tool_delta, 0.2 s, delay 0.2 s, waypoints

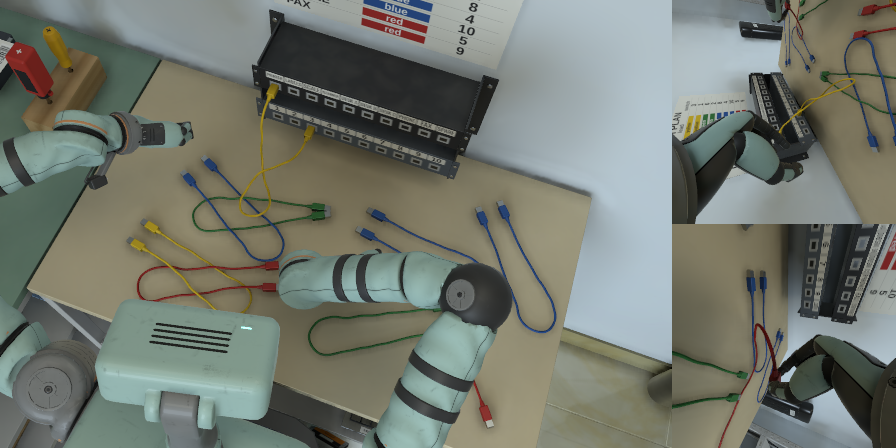R 130 1102 395, 66 69 -31, 42 0 91, 3, tips 13 28 104, 14 50 105, 6 37 53. L -244 975 627, 1 74 67, -100 0 0, 13, tips 13 -21 104, 13 -58 105, 6 -36 62. Base. Camera 1219, 3 91 42, 100 -3 0

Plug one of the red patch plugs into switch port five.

R541555442461502462497t501511496i502487496m500500501 L500500500500500500499t500500500i500500500m500500500 B500500500
